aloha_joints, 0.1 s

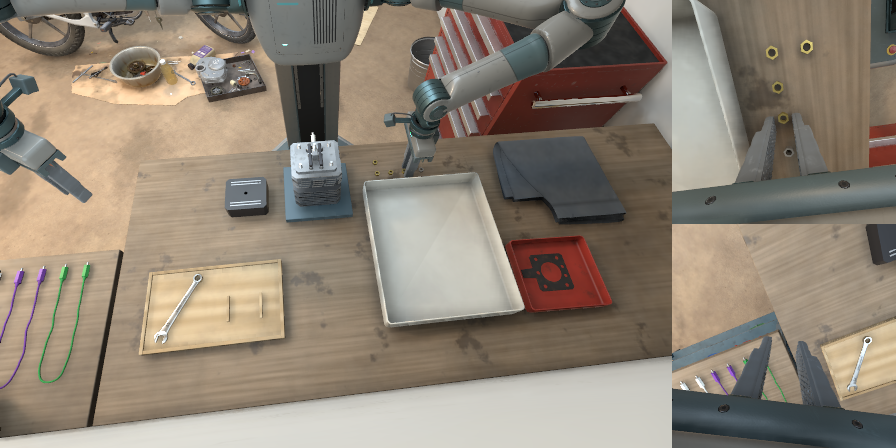R joints 126 67 -115 94 -76 97 -124, 559 -510 227, 0 0 -100, 52 85 0, 33. L joints 106 51 -123 135 -97 69 -9, 435 248 13, 0 0 -100, -100 2 0, 23. Torso joints 670. Base. Camera 973 -44 813, -43 7 -90, 12 99 2
[1.854, 0.881, -2.143, 2.348, -1.695, 1.198, -0.150, 0.18, 2.194, 1.161, -2.013, 1.637, -1.331, 1.689, -2.159, 0.26, 0.670, 0.000, 0.000, 0.000]

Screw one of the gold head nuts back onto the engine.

[1.852, 0.880, -2.143, 2.347, -1.696, 1.198, -0.150, 0.00, 2.193, 1.161, -2.013, 1.637, -1.331, 1.689, -2.159, 0.26, 0.670, 0.000, 0.000, 0.000]
